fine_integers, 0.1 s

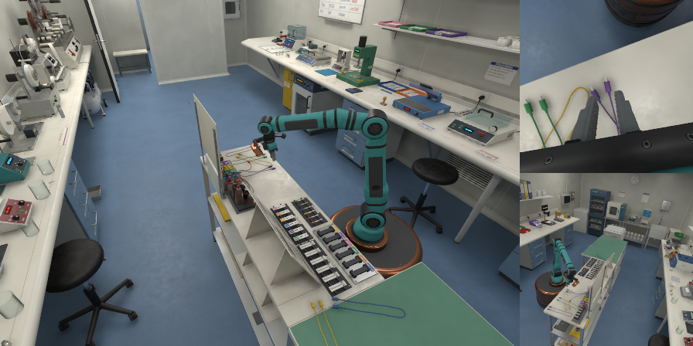R 555 -392 90, -19 1 -98, 5 100 0, 24. Camera 1104 882 981, -28 -76 -59, -94 35 -1
55535,-39248,8987,-686,-29453,-82,2410

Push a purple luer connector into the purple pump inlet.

55424,-39070,7384,-966,-28471,-164,2410
